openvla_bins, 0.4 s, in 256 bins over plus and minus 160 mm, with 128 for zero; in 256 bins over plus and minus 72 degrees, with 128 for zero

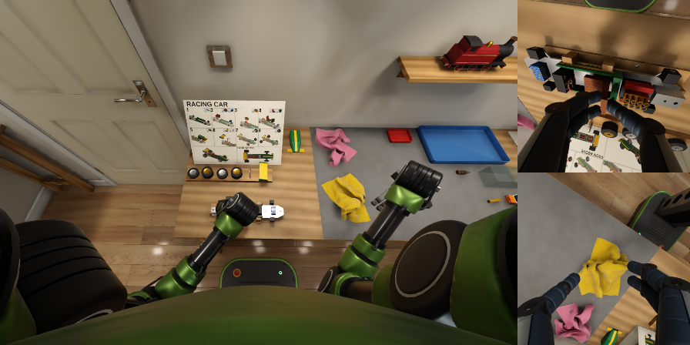R 443 91 732, -3 49 87, -82 49 -30, 67, tips 0 -43 146, 12 41 147, -12 41 147. L -79 137 823, 17 12 98, -98 8 16, 3, tips 0 10 145, 12 -10 146, -12 -10 146. Base. Head 0 62. Camera 1684, 0 -47 -88

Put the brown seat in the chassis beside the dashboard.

128 128 128 128 128 128 136 128 128 128 128 128 128 128 128 128 129 127 128 128 128 128 0 128 128 128 128 128 128 128 128 128 128 128 128 128 128
